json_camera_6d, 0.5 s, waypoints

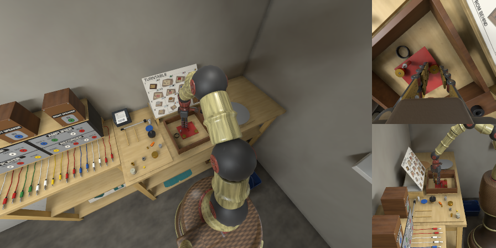R -8 -4 1042, 0 60 80, 11 -80 59, 31. Base. Camera 899, 0 -59 -80
{"arm": {"position": [-0.008, -0.004, 1.042], "rotation": [-0.993, -0.091, 0.068, 0.114, -0.797, 0.593], "gripper": 0.031}, "base": [0.000, 0.000, 0.000]}

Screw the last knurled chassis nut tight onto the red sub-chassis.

{"arm": {"position": [-0.008, -0.004, 1.042], "rotation": [-0.615, 0.630, -0.474, -0.789, -0.493, 0.368], "gripper": 0.031}, "base": [0.000, 0.000, 0.000]}
